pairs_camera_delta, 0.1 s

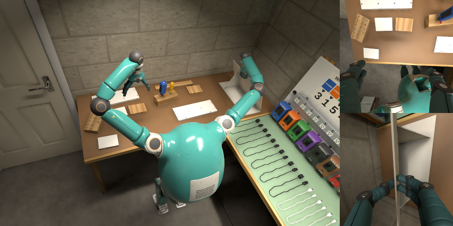R 625 -303 1618, 37 44 82, -86 50 12, 1, tips 0 -10 145, 12 8 146, -12 8 146. L -196 -130 1171, -12 63 77, 93 -20 31, 126, tips 0 75 145, 12 -74 147, -12 -74 147. Base. Camera 1234, 12 -63 -77

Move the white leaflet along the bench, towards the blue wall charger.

R: position x=+0 y=+0 z=+0 grip=+10 thumb thumb_x=+0 thumb_y=-8 thumb_z=+0 index index_x=+0 index_y=+9 index_z=+0 middle middle_x=+0 middle_y=+9 middle_z=+0 | L: position x=+0 y=+0 z=+0 | base forward=+0 left=+0 turn_left=+0.0
